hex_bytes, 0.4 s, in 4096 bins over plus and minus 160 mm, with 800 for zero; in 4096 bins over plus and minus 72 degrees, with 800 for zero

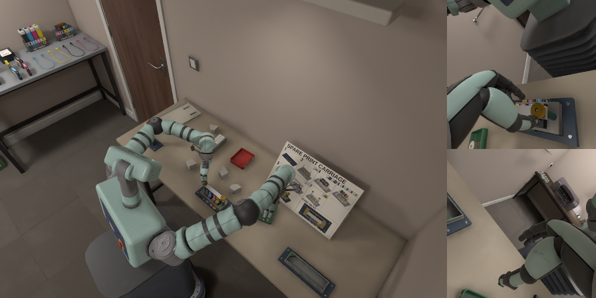R 196 1134 632, 0 100 0, -57 0 -82, 63, tips 13 2 105, 18 77 106, 3 77 105. L -113 1185 863, 0 100 1, 6 -1 100, 21, tips 13 -16 104, 13 -63 105, 5 -36 62. Base. Camera 1314, -1 74 67, 100 1 0

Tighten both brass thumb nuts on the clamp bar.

80080080080080080037E80080080080080080080080080080780083D8018004ABBD8800800800800800800800800800800800800
